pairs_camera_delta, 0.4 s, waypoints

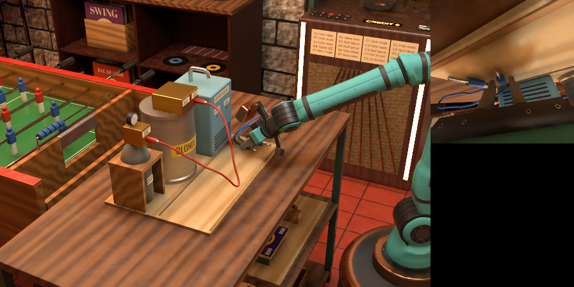R 108 3 1985, -53 39 76, -65 39 -65, 29. Camera 1029, -2 -87 -50

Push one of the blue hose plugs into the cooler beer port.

position x=+0 y=+1 z=+2 rotation rx=+0.0 ry=+0.0 rz=+0.1 grip=-29
